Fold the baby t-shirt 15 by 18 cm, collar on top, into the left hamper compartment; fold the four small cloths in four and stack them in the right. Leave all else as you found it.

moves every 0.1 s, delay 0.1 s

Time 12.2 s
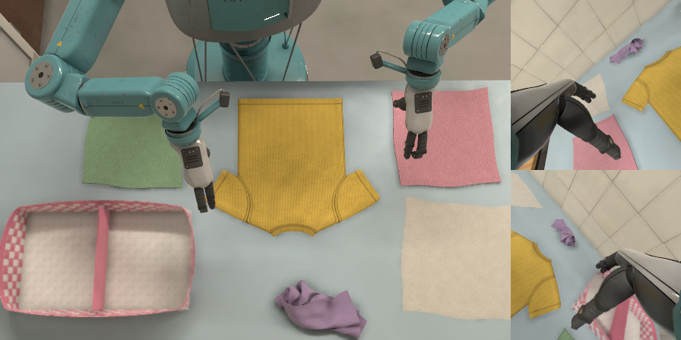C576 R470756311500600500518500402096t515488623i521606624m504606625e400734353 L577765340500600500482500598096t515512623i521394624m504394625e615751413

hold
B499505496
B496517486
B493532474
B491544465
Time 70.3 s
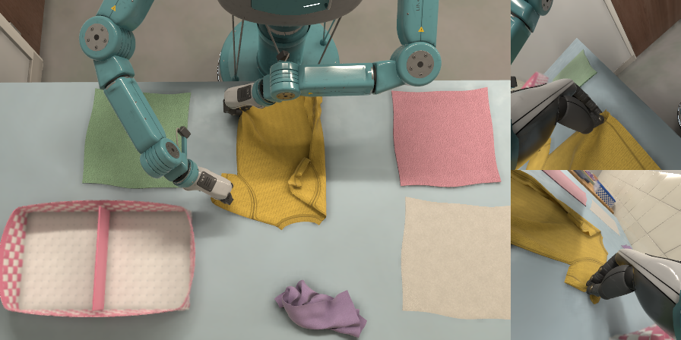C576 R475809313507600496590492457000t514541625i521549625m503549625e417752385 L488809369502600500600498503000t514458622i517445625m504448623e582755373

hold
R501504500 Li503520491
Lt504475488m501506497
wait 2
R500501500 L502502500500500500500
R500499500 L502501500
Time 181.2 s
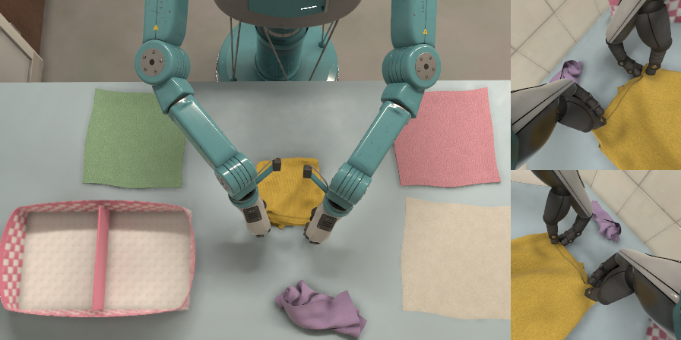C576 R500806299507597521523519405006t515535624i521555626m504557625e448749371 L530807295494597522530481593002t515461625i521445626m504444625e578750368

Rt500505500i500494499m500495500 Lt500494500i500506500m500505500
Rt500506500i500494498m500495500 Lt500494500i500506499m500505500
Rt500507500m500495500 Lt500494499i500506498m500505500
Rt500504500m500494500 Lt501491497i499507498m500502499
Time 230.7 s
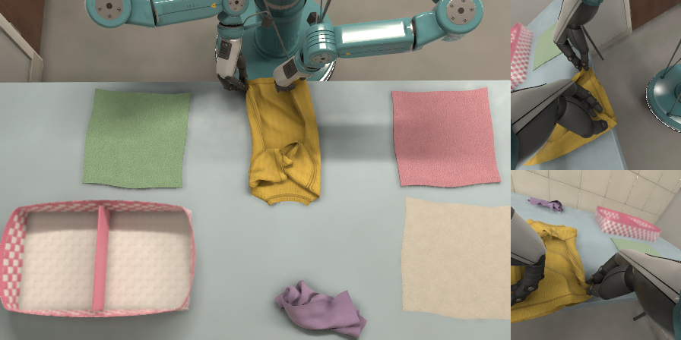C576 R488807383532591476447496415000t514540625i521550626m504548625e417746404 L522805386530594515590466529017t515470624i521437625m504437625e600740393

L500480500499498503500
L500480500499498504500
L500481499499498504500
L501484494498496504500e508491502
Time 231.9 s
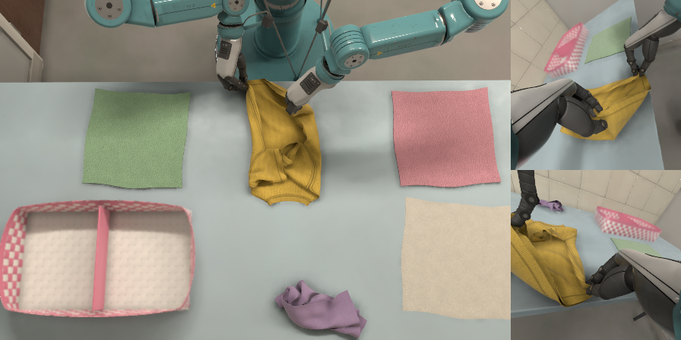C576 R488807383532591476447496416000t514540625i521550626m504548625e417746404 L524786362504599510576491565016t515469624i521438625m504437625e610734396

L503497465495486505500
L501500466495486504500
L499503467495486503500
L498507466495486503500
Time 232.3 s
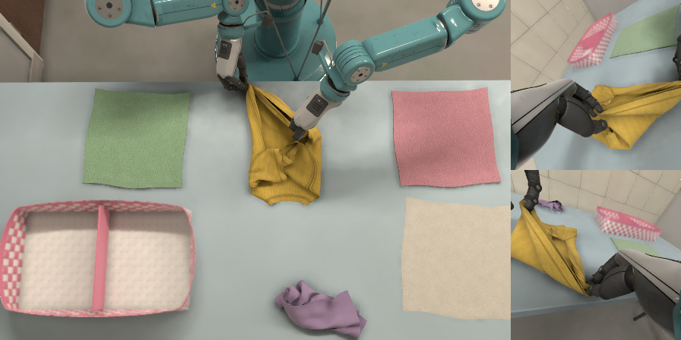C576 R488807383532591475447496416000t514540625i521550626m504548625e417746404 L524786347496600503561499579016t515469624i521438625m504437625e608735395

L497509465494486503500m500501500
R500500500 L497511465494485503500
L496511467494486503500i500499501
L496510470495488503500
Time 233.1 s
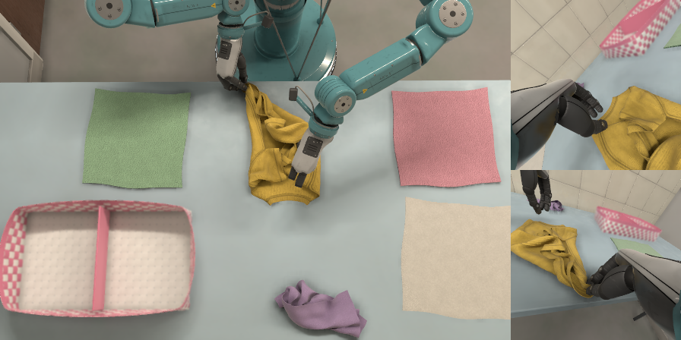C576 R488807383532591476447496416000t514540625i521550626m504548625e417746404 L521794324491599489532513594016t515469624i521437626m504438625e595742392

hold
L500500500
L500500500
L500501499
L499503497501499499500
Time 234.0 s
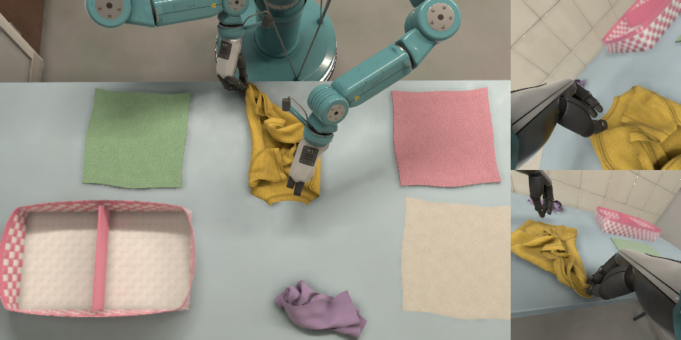C576 R488807383532591475447496416000t514540625i521550626m504548625e417746404 L520798319494599490526511596016t515469624i521437626m504438625e589743391

L496514489503495497500
L497513492503496498500
L498513496503497498500
L498512498503498498500
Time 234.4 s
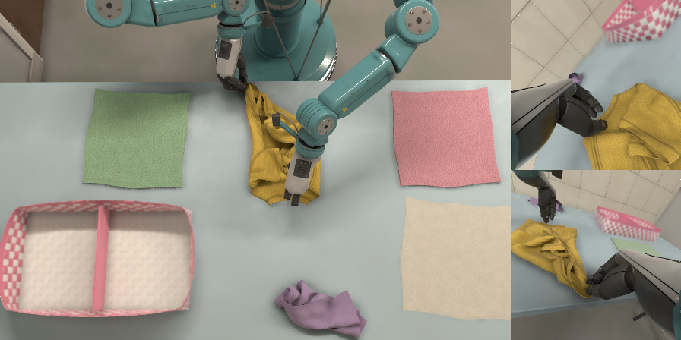C576 R488807383532591476447496416000t514540625i521550626m504548625e417746404 L518804315498600496519504598016t515469624i521437626m504438625e577745390

L498511498503499498500
L499508498503499499500
L499505499
L499502500501499500500
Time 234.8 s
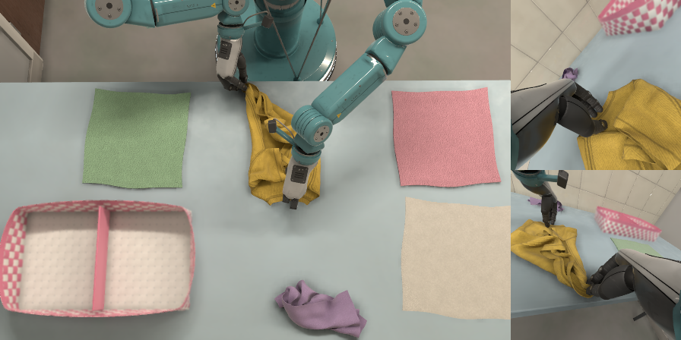C576 R488807383532591476447496415000t514540625i521550626m504548625e417746404 L518808315500600500518500598016t515469624i521437626m504438625e572746391

hold
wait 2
L501500499
L501501499
L500501500
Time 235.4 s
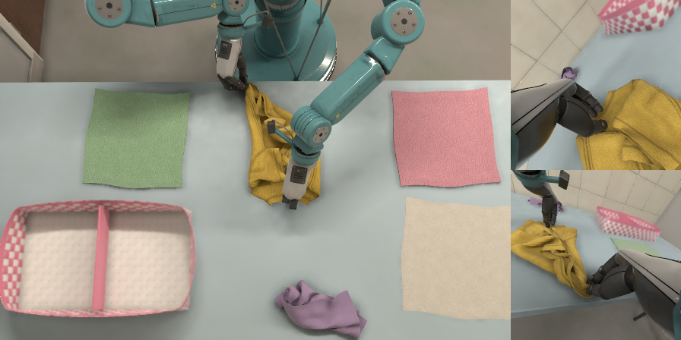C576 R488807383532591476447496415000t514540625i521550626m504548625e417746404 L518808315500600500517500599016t515469624i521437626m504438625e572746391

hold
L500502500
hold
hold
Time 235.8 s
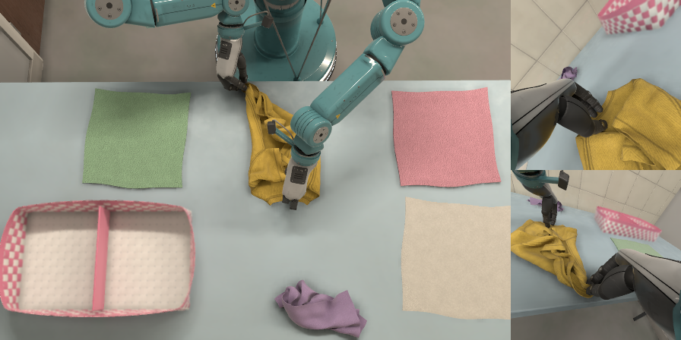C576 R488807383532591475447496415000t514540625i521550626m504548625e417746404 L518809315500600500517500598016t515469624i521437626m504438625e571746391

Li500501499
Lt501500500
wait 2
B505500500
B517500500
B532501500
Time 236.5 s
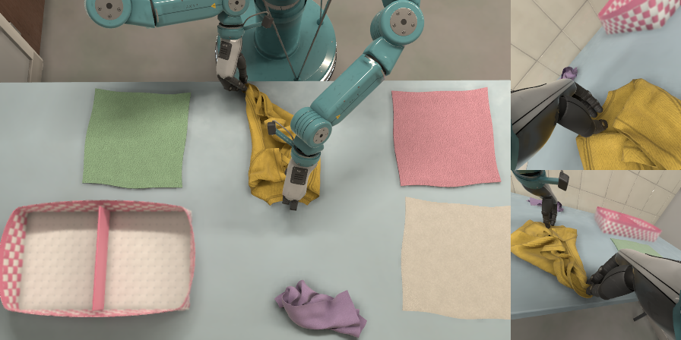C576 R488806382532591475447496416000t514540625i521550626m504548625e417746403 L518808313500600500517500599016t515469624i521438625m504438625e571746390

B540501500
B539501501
Lt500499500 B527500501
B511500500
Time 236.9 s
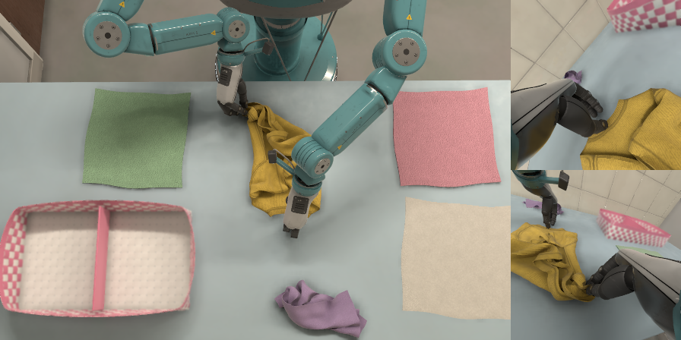C576 R488807364532591476447497415000t514540625i521550626m504548625e418746385 L518809295500600501517499599016t515469624i521438625m504438625e572746372

Lt499499500
hold
L500501500
hold
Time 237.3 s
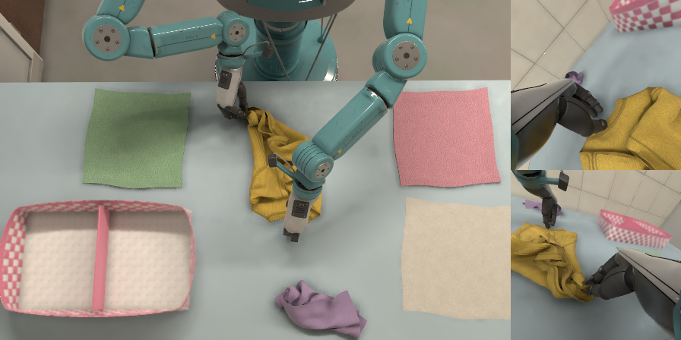C576 R488807364532591476447496415000t514540625i521550626m504548625e418746385 L518809296500600500517500599015t515468624i521438625m504438625e571746372

Lt500501500
Lt501501500
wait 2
L500500501495500501500
L501499502490500502500
L501499502488500502500
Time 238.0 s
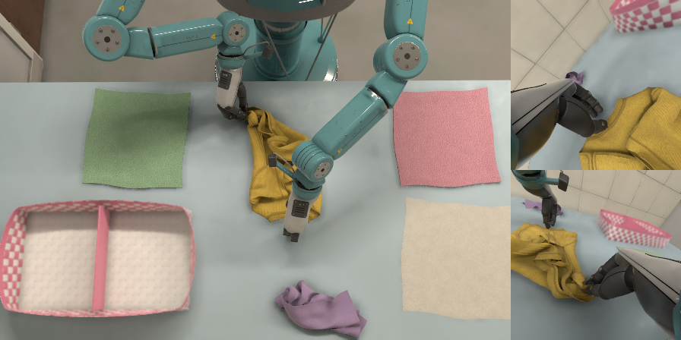C576 R488807364533591476447496415000t514540625i521550626m504548625e418746385 L518809296499600495517505598016t515469624i521438625m504438625e576747372

L500500502489500502500
L500500501493500501500
hold
L500501500t500500501
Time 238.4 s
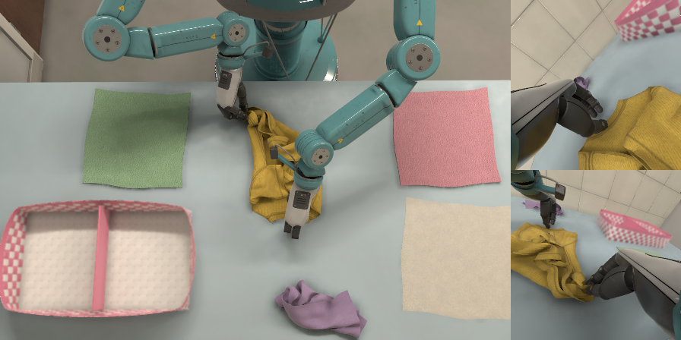C576 R488807364533591476447496415000t514540625i521550626m504548625e418746385 L518808296497599483517517597016t515469624i521438625m504438625e580749373

hold
hold
hold
Lt500501500
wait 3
L500502499t500501500
L500502498
L500501496
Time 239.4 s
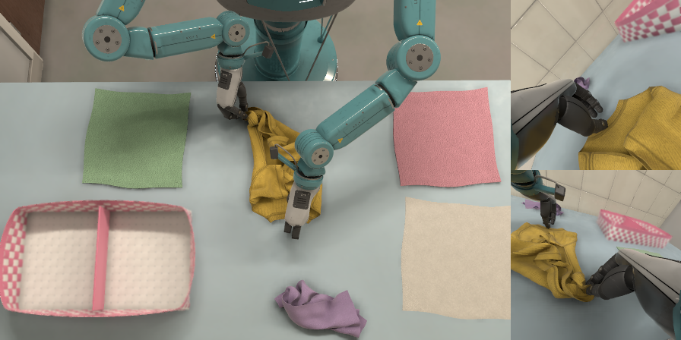C576 R488806364532591476447496415000t514540625i521550626m504548625e418746385 L518808296497598483517518597015t515468625i521438625m504438625e580750373

L500501493
L500501490500501500500t500501500
L500501490
L500500490
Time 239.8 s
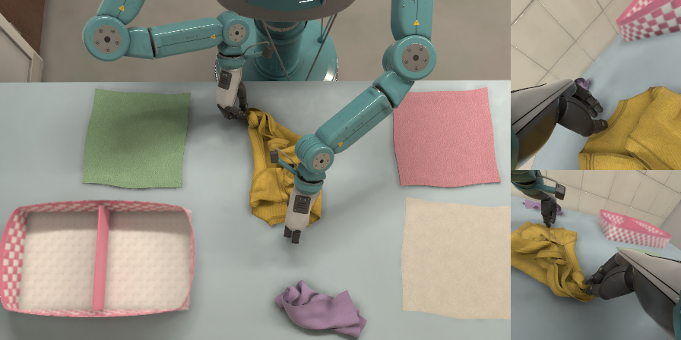C576 R488807364532591476447496415000t514540625i521550626m504548625e418746385 L518808293497599483518517597016t515469624i521438625m504438625e577749373

L500500490
L500500491
L500500494
L500500497
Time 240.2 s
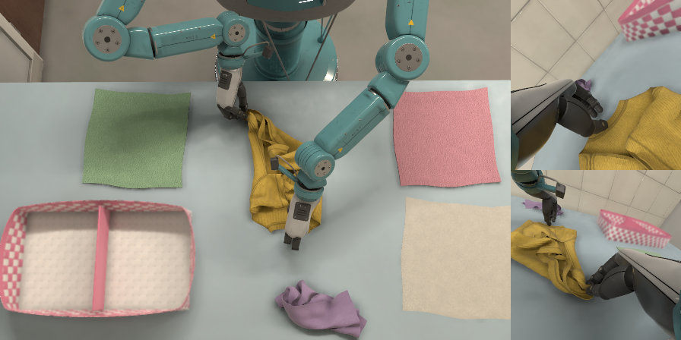C576 R488807364532591476447496415000t514540625i521550626m504548625e418746385 L518808289497599483518517597016t515469624i521438625m504438625e574748373

hold
hold
L500496500t500503500i500496500m500496500
L500490500501500500500t500506499i500493500m500494500
L500485499t500505500
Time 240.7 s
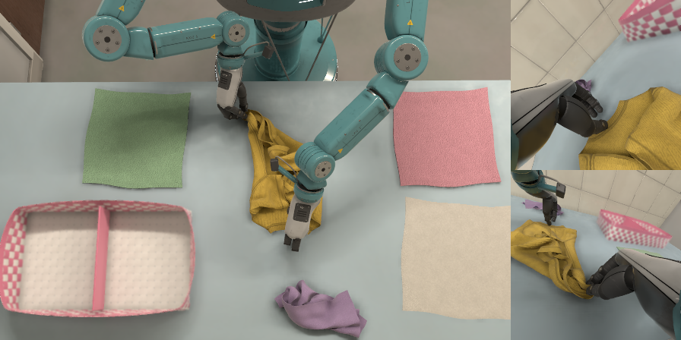C576 R488807364532591476447496415000t514540625i521550626m504548625e418746385 L518808289497598483518517597018t515470624i521438625m504437625e573748372

R499500501500499500500 L500484500501500500500
L501484503502501500500
R499499501 L501485505502502500500
R499499501500499500500 L502486509503505500500
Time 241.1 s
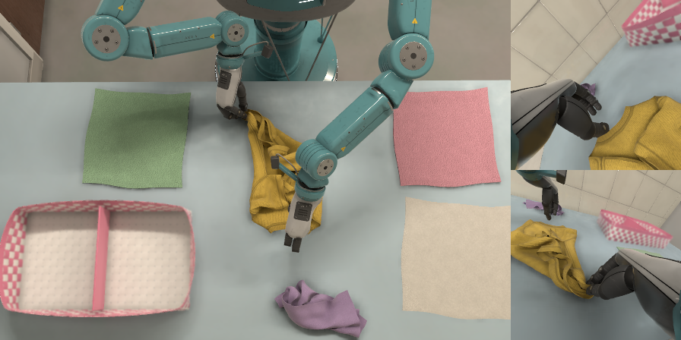C576 R488807364533591476448496415000t514540625i521550626m504548625e417746385 L518801289497599485518515597028t515475624i521431625m504432625e575745371

L503486513503507499500
R499500501500499500500 L503486517503509499500
L503487520504511500500
R499500501500499500500 L503487521505513500500e523490501
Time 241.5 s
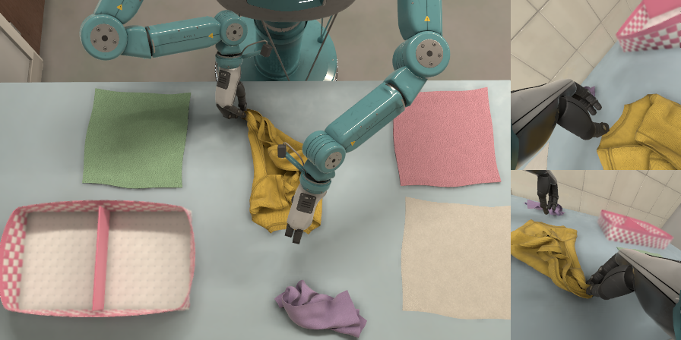C576 R487806365533591476449496414000t514540625i521550626m504548625e416745385 L519794295496599489530511595028t515475624i521431625m504432625e585742371

L503488522505513499500
R500499501 L502490523505513499500
R500499501500499500500 L502492524505513499500
L502494522505513499500
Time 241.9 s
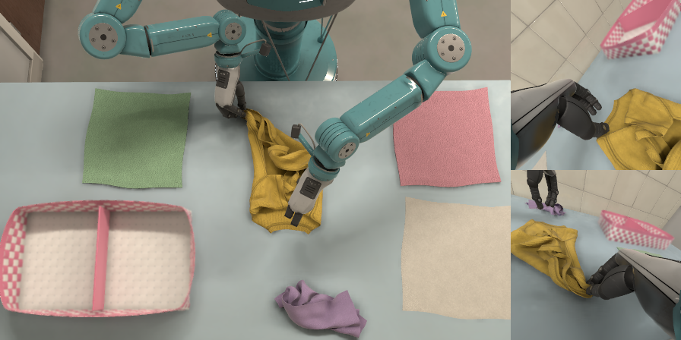C576 R487806365533591477449496414000t514540625i521550626m504548625e416745386 L521789305496600497547505588028t515475624i521431625m504432625e594739372

R499500500 L501496521505512499500
L500499521505512499500
L500500522505513498500
L499500523506514497500
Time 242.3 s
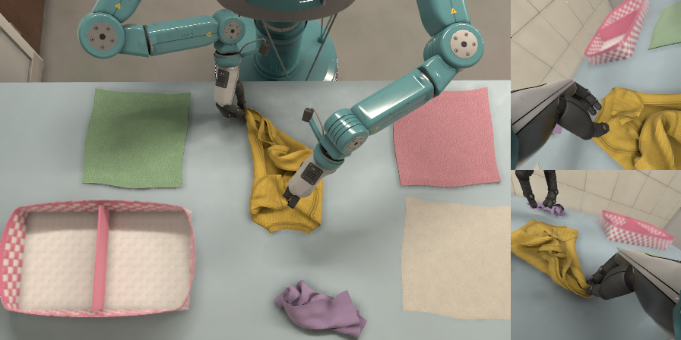C576 R487806365533591477450496413000t514540625i521550626m504548625e415745386 L521788315498600504563498578028t515475624i521431625m504432625e598738373

L499500524506514496500
L499500524506514495500e501493499
L499500523506514495500
L499500521506512495500
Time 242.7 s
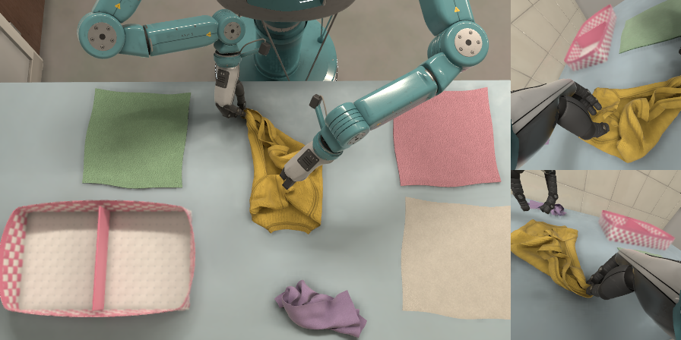C576 R487806365533591477450496413000t514540625i521550626m504548625e415745386 L521788326506599511577488563028t515475624i521431625m504432625e598736373

L498500519505511496500
L499500514503508497500
L499500509502505498500
hold
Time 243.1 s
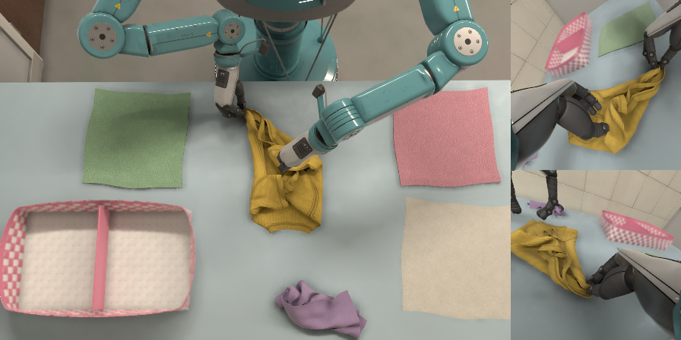C576 R487806365533591477450496413000t514540625i521550626m504548625e415745386 L521788333513598516584481551028t515475624i521431625m504432625e598736372

hold
hold
L497502501500502499500t500502500i500498500m500498500
L492504503500504498500
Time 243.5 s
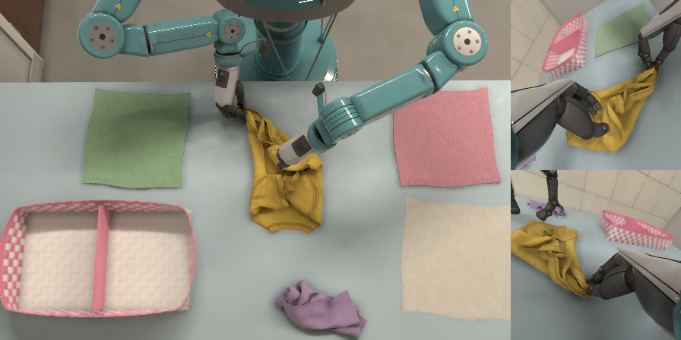C576 R487806365533591477450496413000t514540625i521550626m504548625e415745386 L521788334515598516585479548029t515475624i521431625m504432625e597736372

L486506505500507497500t500501500m500498500
L481508506500510496500
L479510506501511496500
L480511506501511496500
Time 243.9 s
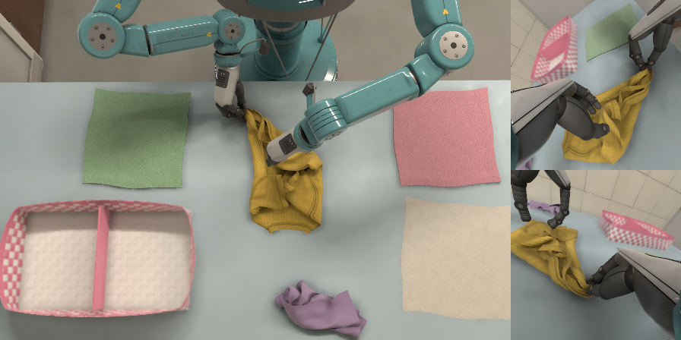C576 R487806365533591477450496413000t514540625i521550626m504548625e415745386 L515791336521597514589475538032t515477624i521429625m504430625e591736371

L483511506500510496500
L487511505500508497500
L493512503500505498500
L497514502500504499500
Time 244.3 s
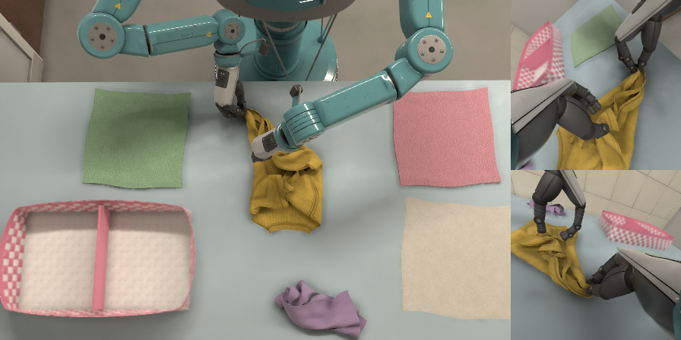C576 R487806365533591477450496413000t514540625i521550626m504548625e415745386 L508796338528595512592470526032t515477624i521429625m504430625e580738370

L498515502500504499500
L498515501500503499500
L498515500500502500500
Rt505534483 L499514501500502500500
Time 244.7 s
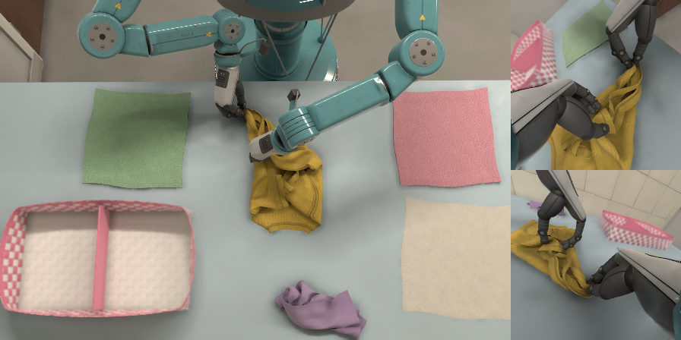C576 R487806365533591477450496413000t514540625i521550626m504548625e415745386 L507803338529595511593469521032t515477624i521429625m504430625e578742371

L500510501
L499506501500501500500e499499500
L499503500
hold
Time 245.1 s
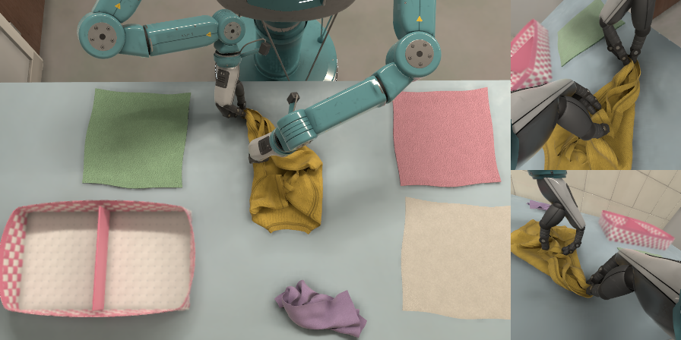C576 R487806365533591477450496413000t514540625i521550626m504548625e415745386 L507806339530595510593469520032t515477624i521429625m504430625e577743371

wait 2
L501501499t500494500i500504500m500505500
L502501499
L502501498499500500500m500505500
L502501498t500495500i500504500m500505500
